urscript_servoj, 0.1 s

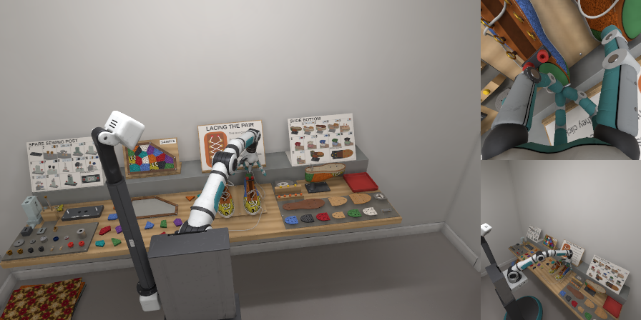R joints 26 59 45 9 77 -27, 728 -284 148, 6 14 -99, 100 -3 6, 4, tips 0 -9 132, 91 -30 144, 7 8 133, -6 8 133, -100 -33 140. Torso joints 693. Base. Camera -838 -131 1203, 85 -6 -53, -10 -99 -5
servoj([0.4566, 1.0316, 0.7825, 0.1617, 1.3382, -0.4664])
rq_move(249)
set_thumb([0.000, -0.009, 0.132])
set_index([0.091, -0.030, 0.144])
set_middle([0.007, 0.008, 0.133])
set_ring([-0.006, 0.008, 0.133])
set_little([-0.100, -0.033, 0.140])
set_torso([0.693])
set_base([0.000, 0.000, 0.0000])

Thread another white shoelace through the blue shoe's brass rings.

servoj([0.4564, 1.0287, 0.7801, 0.1560, 1.3411, -0.4644])
rq_move(254)
set_thumb([0.000, -0.006, 0.129])
set_middle([0.004, 0.006, 0.130])
set_ring([-0.003, 0.005, 0.130])
set_base([0.000, 0.000, -0.0001])
